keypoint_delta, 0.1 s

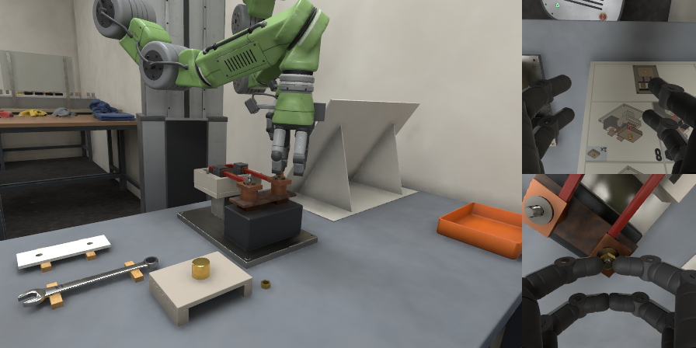R 60 146 571, 0 100 0, 21 0 98, 7, tips 19 -12 131, 18 11 131, -18 6 128, -18 -6 128. L 83 103 829, -1 100 0, 78 1 63, 72, tips 18 44 146, 18 -44 147, -18 -44 147, -18 44 147. Base. Camera 271, 1 25 97, 100 -5 0

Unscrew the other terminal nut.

R498502509513499508489499493t499505497i500491495m500496498r500504498 L500500500503500502496500497t500499500i500500500m500500500r500500500 B500500500
